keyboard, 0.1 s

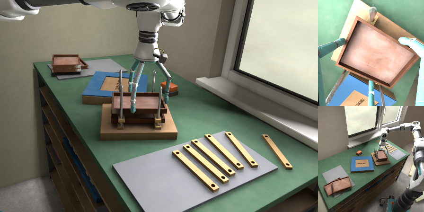R -19 394 841, 0 100 0, -99 0 -14, 145, tips 0 -75 200, 69 41 200, -71 42 200. Base. Camera 1290, 4 44 90, 100 -8 0

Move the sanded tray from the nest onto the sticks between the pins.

> f1 x15
